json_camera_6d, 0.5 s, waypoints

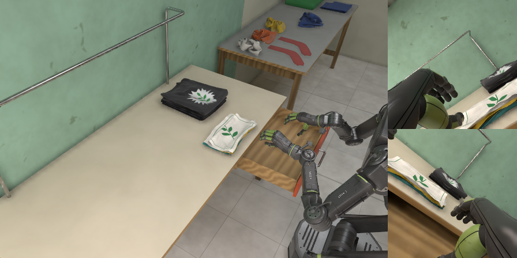R 535 -5 1746, -42 52 75, -73 -68 7, 80, tips 15 0 125, 21 94 126, 4 95 125, -13 94 122, -28 97 106. L 354 52 1597, -66 10 75, 41 88 25, 29, tips 15 -25 124, 21 -68 126, 4 -68 125, -12 -68 121, -28 -71 109. Base. Camera 1968, 3 -77 -63
{"right": {"position": [0.535, -0.005, 1.746], "rotation": [-0.544, 0.517, -0.661, -0.729, -0.682, 0.066], "gripper": 0.080, "thumb": [0.015, 0.000, 0.125], "index": [0.021, 0.094, 0.126], "middle": [0.004, 0.095, 0.125], "ring": [-0.013, 0.094, 0.122], "little": [-0.028, 0.097, 0.106]}, "left": {"position": [0.354, 0.052, 1.597], "rotation": [0.629, -0.474, 0.616, 0.413, 0.875, 0.252], "gripper": 0.029, "thumb": [0.015, -0.025, 0.124], "index": [0.021, -0.068, 0.126], "middle": [0.004, -0.068, 0.125], "ring": [-0.012, -0.068, 0.121], "little": [-0.028, -0.071, 0.109]}, "base": [0.000, 0.000, 0.000]}

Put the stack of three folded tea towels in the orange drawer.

{"right": {"position": [0.466, -0.036, 1.758], "rotation": [-0.545, 0.518, -0.659, -0.751, -0.651, 0.108], "gripper": 0.038, "thumb": [0.015, 0.021, 0.125], "index": [0.021, 0.072, 0.125], "middle": [0.004, 0.073, 0.125], "ring": [-0.013, 0.072, 0.122], "little": [-0.028, 0.074, 0.109]}, "left": {"position": [0.300, 0.037, 1.619], "rotation": [0.602, -0.492, 0.629, 0.547, 0.828, 0.124], "gripper": 0.029, "thumb": [0.015, -0.025, 0.124], "index": [0.021, -0.068, 0.126], "middle": [0.004, -0.069, 0.125], "ring": [-0.012, -0.069, 0.121], "little": [-0.028, -0.071, 0.109]}, "base": [0.000, 0.000, 0.000]}
